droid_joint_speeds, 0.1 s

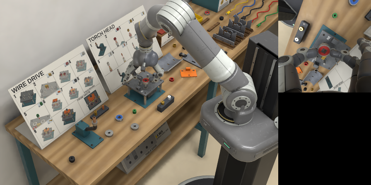R joints 33 37 -53 117 25 55 -81, 169 -460 995, 0 1 -100, 73 -68 -1, 28, tips 0 -28 159, 30 95 177, 0 23 160, -30 95 176. Torso joints 837. Base. Camera 954 731 2221, -39 -62 -68, -85 53 0

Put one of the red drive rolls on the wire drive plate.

[0.10, 0.02, 0.06, 0.02, 0.11, -0.06, -0.06, 0.91, 0.000, 0.000, 0.000, 0.000, 0.000, 0.000, 0.000, 0.000, 0.000, 0.000, 0.000, 0.000, 0.000, 0.000, 0.000, 0.00]
